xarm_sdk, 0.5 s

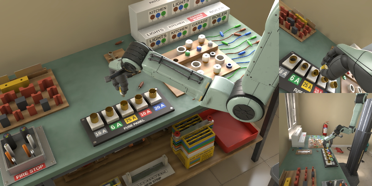R 523 240 139, 0 -1 -100, 100 -3 0, 13, tips 19 40 148, 31 70 150, 8 73 149, -14 51 67. Base. Camera -283 536 975, 64 -29 -71, -47 -88 -6
arm.set_servo_cartesian([523.1, 239.6, 138.7, -179.9, 0.4, 88.3])
arm.set_gripper_position(95)
arm.move_thumb(19.3, 39.6, 148.2)
arm.move_index(31.0, 70.0, 150.0)
arm.move_middle(7.6, 73.1, 149.5)
arm.move_ring(-13.5, 51.4, 67.0)
base.move(0.0, 0.0, 0.0)

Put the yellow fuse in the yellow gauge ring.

arm.set_servo_cartesian([521.4, 242.8, 118.7, -179.9, 0.1, 88.4])
arm.set_gripper_position(2)
arm.move_thumb(20.2, 49.4, 145.0)
arm.move_index(29.8, 64.0, 148.2)
arm.move_middle(7.4, 69.1, 147.7)
arm.move_ring(-13.5, 50.6, 67.5)
